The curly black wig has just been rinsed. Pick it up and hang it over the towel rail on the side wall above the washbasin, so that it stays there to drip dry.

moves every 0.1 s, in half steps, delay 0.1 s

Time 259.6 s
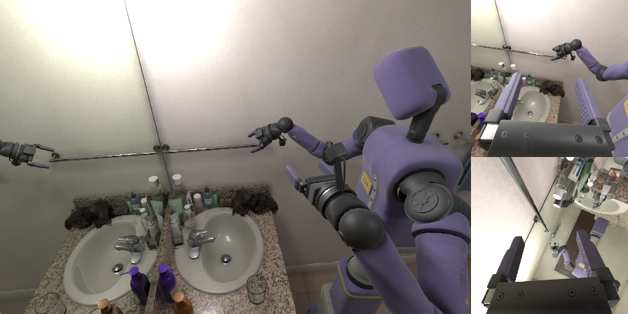C535 R509655491427562528507548413068e591652461 L535588362475507597597507524068e579624291

R496508510472524507500e486496497
R496508510472524507500e488492503
R498508510474524507500e492490508
R496508508474524507500e497488512
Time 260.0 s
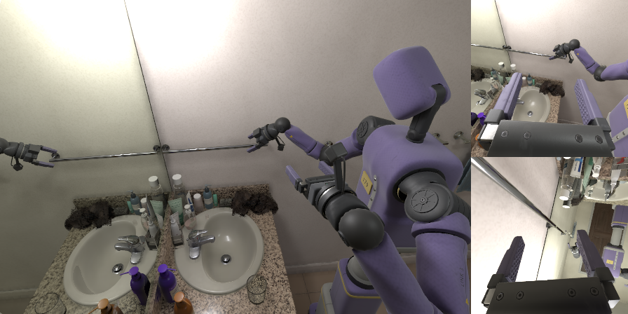C535 R508657494429564529487529405068e588652460 L535588362475507597597507524068e579624291

R496508508472524507500e492488510
R498508508472524507500e492490508
R498508506478520507500e492492508
R498506504484516505500e492494502
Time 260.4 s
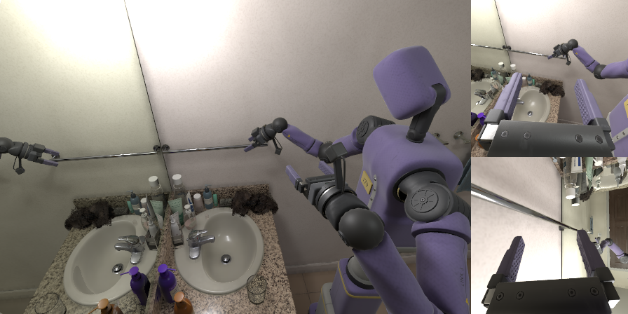C535 R507659496430566529468508405068e587650462 L535588362475507597597507524068e579624291

R500502502490508502500
hold
hold
hold
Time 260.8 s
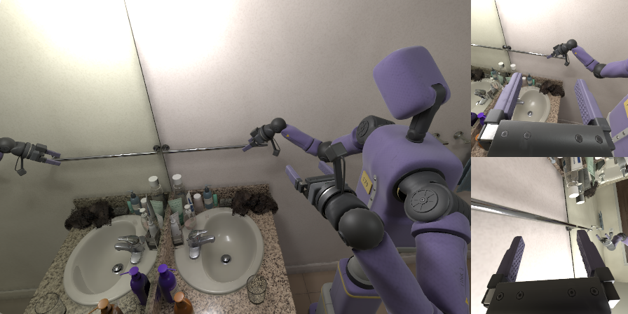C535 R506660497431567528462499408068e587649462 L535588362475507597597507524068e579624291

R504502498 L504504498
R504510498e500506506 L504512498e496512502
R504518498e503514512 L504520498e496520502
R504524500e503520512 L504526498e494528502
R504532500e502526510 L504532498e496534502
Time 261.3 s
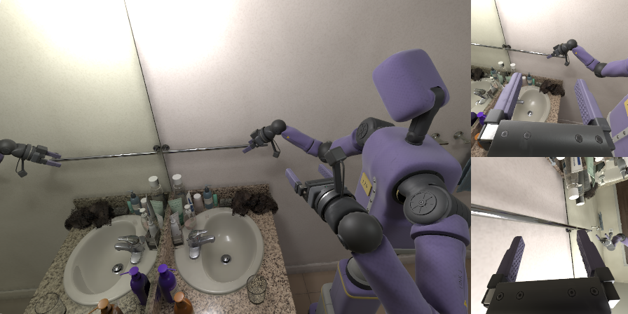C535 R506663497431567528462499408068e588651464 L535591362475507597597507524068e579626291

R502542498e502532508 L504540498e498540502
R502548498e502534508 L504548498e500546502
R504546500e502536506 L504550498e500546502
R504540500e500536506 L504542500e498542502
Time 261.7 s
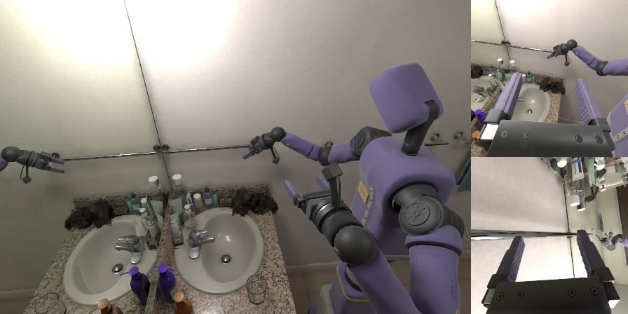C535 R506672497431567528462500408068e589657466 L535600362475507597597507524068e579635291

R504540498e498536504 L504540500e496542502
R504536498e498534504 L504538498e496540502
R504536498e496534504 L504538498e496540502
R502536498e496534504 L504538498e496538500
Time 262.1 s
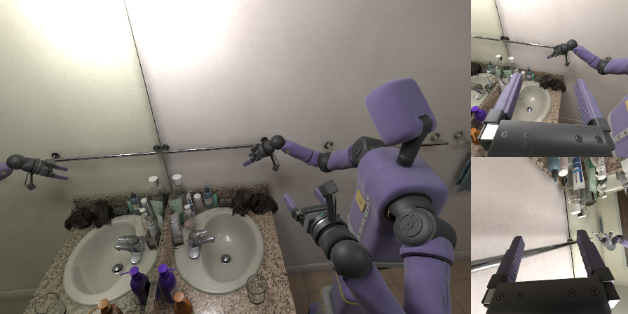C535 R506681497431567528462499408068e590666467 L535610362475507597597507524068e580645291

R502538498e496536504 L504540498e496540500
R504540498e498538502 L504542498e496542502
R504538498e498536502 L504540498e496542502
R502534500e496534504 L504536498e496538502
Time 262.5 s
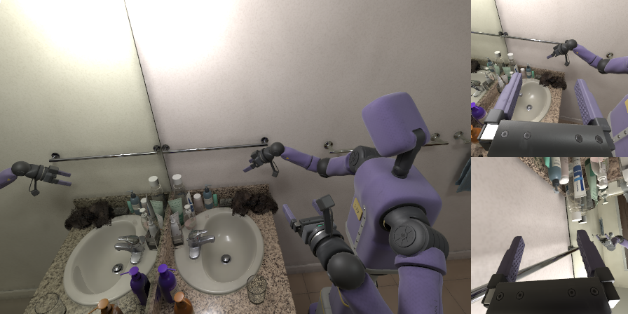C535 R506691497431567528462500408068e591674468 L535619362475507597597507524068e580653291

R502536500e496536504 L504536498e494538500
R504540498e496538502 L504540498e496542502
R504538498e498536502 L502540498e496542502
R504536498e496534502 L504538498e496538500
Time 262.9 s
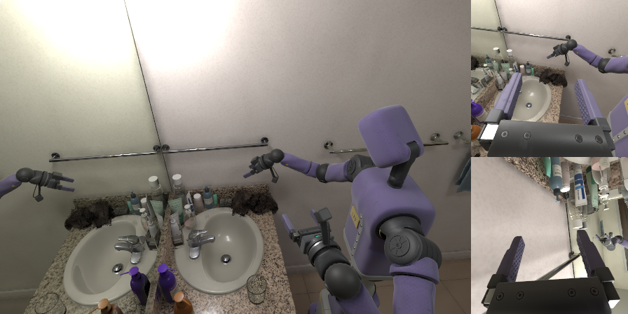C535 R506699497431567528462500408068e591682469 L535627362475507597597507524068e579662291

R504536498e496536502 L504536498e496538500
R502534500e496536504 L504536498e494538500
R502540500e496538504 L504542498e496544500
R504544498e496540502 L502544498e496546502
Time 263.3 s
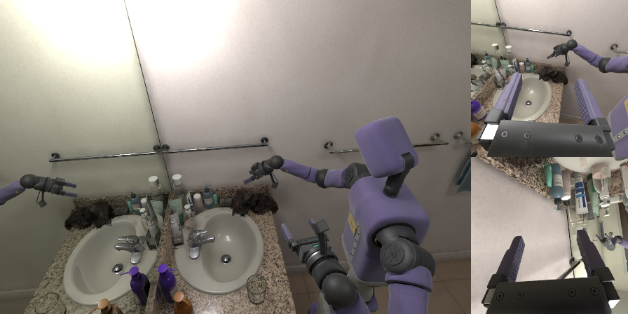C535 R506708497431567528462500408068e592690470 L535636362475507597597507524068e579671291

R504542498e498538502 L502542498e496542502
R502538498e496536502 L504540498e496540500
R502536498e496536504 L504538498e496540500
R504536500e496536504 L504540498e496540500
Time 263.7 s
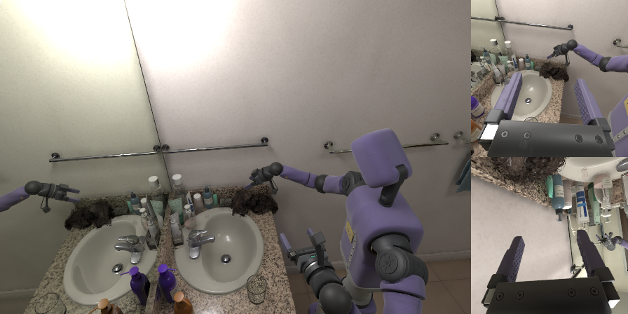C535 R506717497431567528462499408068e592699470 L535645362475507597597507524068e579680291

R504538500e496538502 L504540498e496542500
R502538498e496538502 L504540498e494542500
R502540498e496536504 L504540498e496542500
R504540498e498536504 L504540498e496542500
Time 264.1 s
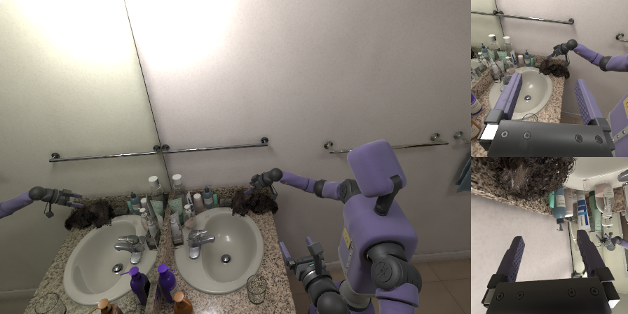C535 R506726497431567528462500408068e592707471 L535654362475507597597507524068e579689291

R504532498e498534506 L504534500e494538500
R502524500e494532506 L504526500e490532500
R502518500e494522506 L504520498e492524500
R504508498e498508504 L504510498e496514500
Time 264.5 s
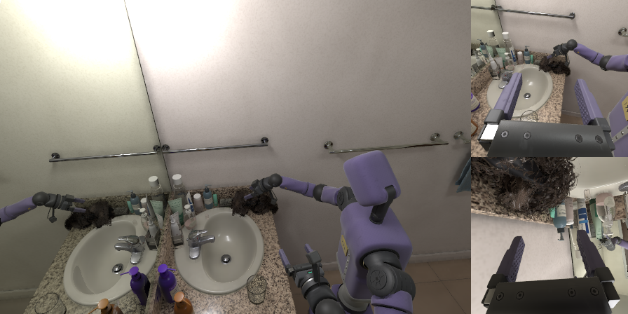C535 R506734497431567528462499408068e593715473 L535662362475507597597507524068e578697291

hold
hold
hold
hold
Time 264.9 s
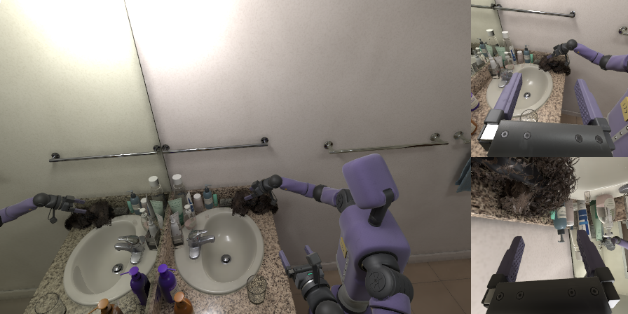C535 R506735497431567528462500408068e593716473 L535663362475507597597507524068e578699290

hold
R502510504502492500495
R502524510504482500485
R505536514506472502500 L504500498
R505546516508466502491
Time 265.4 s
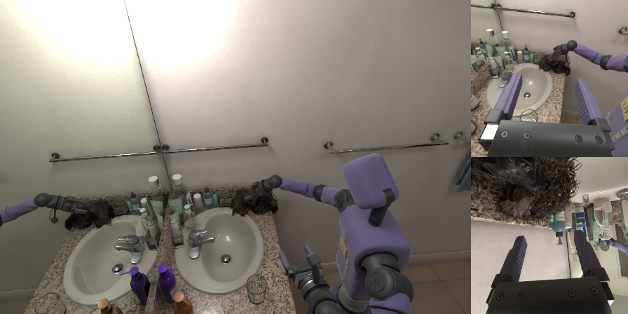C535 R506738498429566524468501405054e594715474 L535663362475507597597507524068e578699291

R503550516508466502500
R503548516508470502497
R500542510506478502500
R498536504504486500500
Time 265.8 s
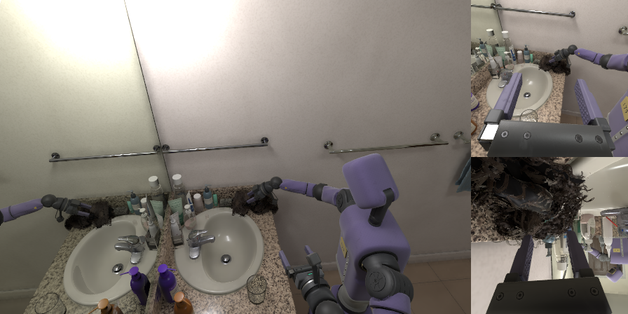C535 R506749502424565510492506400043e593715474 L535663362475507597597507524068e578699291

R496532500504492500500
R494532498
R494530498
R494524496
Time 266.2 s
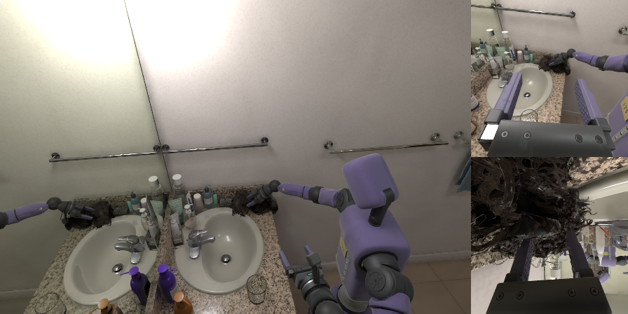C535 R505757503424564506499508400043e589717471 L535663362475507597597507524068e578699291

R498514496
hold
hold
R504498500500500500460
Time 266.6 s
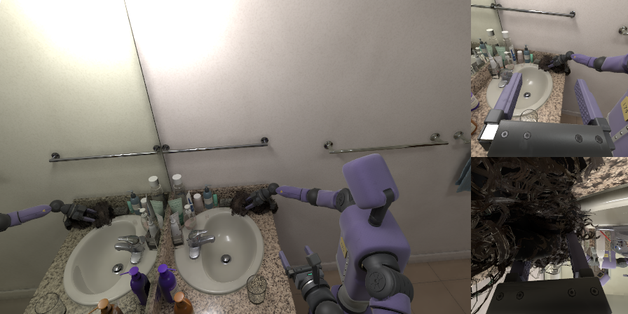C535 R504760503424564506499508400043e586718470 L535663362475507597597507524068e578699291

R502498500500500500460
R502500498498500500460
R502500498498500500468
hold
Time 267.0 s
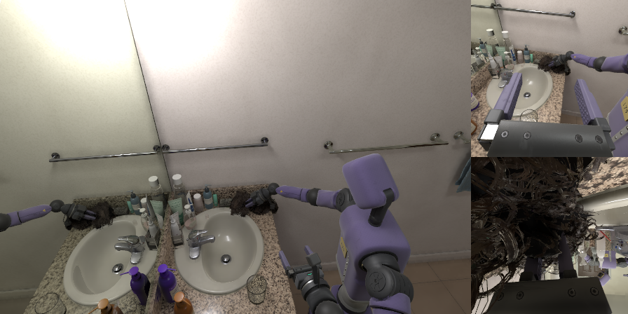C535 R504760503424564506499508400012e586717470 L535663362475507597597507524068e578699291

hold
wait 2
R502484496500502500500
R502466492
R502450490500504500500
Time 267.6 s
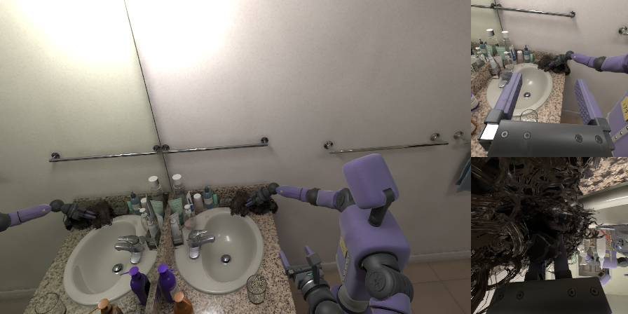C535 R503759503424564506498508400009e586717470 L535663362475507597597507524068e578699291

R502438490500506500500
R501434486502506500500
R499432482504506502500
R497428478506506502500e504488508
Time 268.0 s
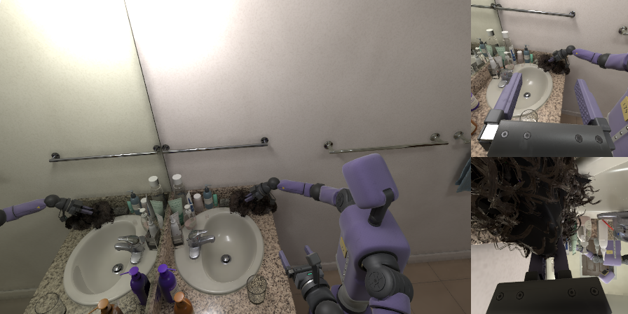C535 R503747501424565510494509401009e591713474 L535663362475507597597507524068e578699291

R495426474508506502500
R492422468512506501500
R492420462516504503500
R492420460516504503500
